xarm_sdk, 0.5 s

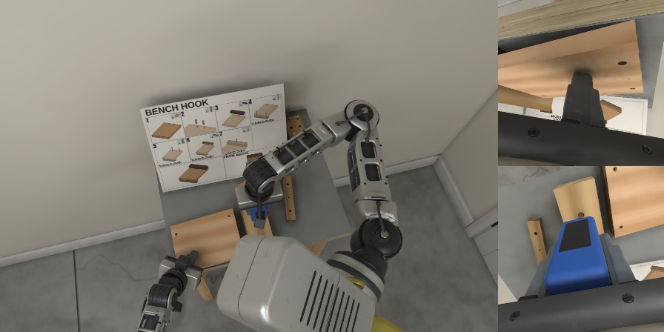R 334 -192 197, 0 0 -100, 66 75 0, 42. L 435 -12 41, 20 -70 -69, 96 27 0, 0. Base. Camera 120 143 1253, 26 -36 -90, -81 -58 0
right.set_servo_cartesian([334.1, -192.3, 196.6, 179.9, 0.2, 139.0])
right.set_gripper_position(323)
left.set_servo_cartesian([434.9, -12.2, 40.7, 179.7, 46.5, 105.3])
left.set_gripper_position(0)
base.move(0.0, 0.0, 0.0)

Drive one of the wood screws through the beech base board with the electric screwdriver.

right.set_servo_cartesian([330.0, -214.6, 271.7, 179.9, 0.2, 143.7])
right.set_gripper_position(247)
left.set_servo_cartesian([433.9, -12.9, 33.9, 180.0, 45.8, 105.5])
left.set_gripper_position(2)
base.move(-0.3, 0.0, 0.0)
